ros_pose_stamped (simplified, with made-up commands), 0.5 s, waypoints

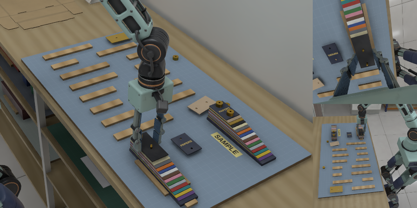R 395 -340 74, -1 0 -100, -100 -2 1, 49. Base. Camera -142 -1113 894, 47 65 -60, 83 -55 5
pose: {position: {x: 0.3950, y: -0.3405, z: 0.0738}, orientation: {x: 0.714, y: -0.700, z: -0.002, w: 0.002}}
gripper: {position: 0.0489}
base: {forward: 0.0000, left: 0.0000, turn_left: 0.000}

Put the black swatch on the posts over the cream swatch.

pose: {position: {x: 0.3954, y: -0.3402, z: 0.0733}, orientation: {x: 0.714, y: -0.700, z: -0.002, w: 0.002}}
gripper: {position: 0.0639}
base: {forward: -0.0001, left: -0.0001, turn_left: 0.000}
